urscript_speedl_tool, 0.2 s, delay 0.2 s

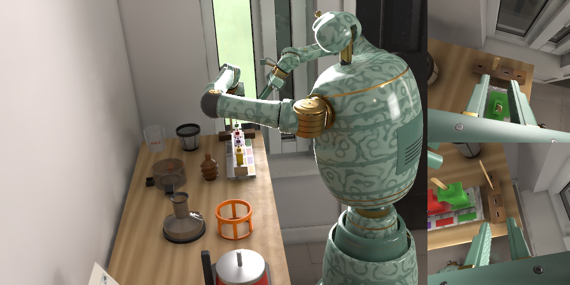R 117 863 2046, -61 79 1, 0 -1 100, 23. L -16 841 1971, -3 81 59, 100 1 3, 27. Base. Camera 1040, -5 46 89, 99 10 0

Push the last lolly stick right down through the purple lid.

speedl(in_tool([0.000, 0.000, 0.000, 0.00, 0.00, 0.00]), a=5) # right
rq_move(201) # right
speedl(in_tool([0.005, -0.001, 0.006, 0.00, 0.00, 0.00]), a=5) # left
rq_move(192) # left
set_base([0.000, 0.000, 0.00])
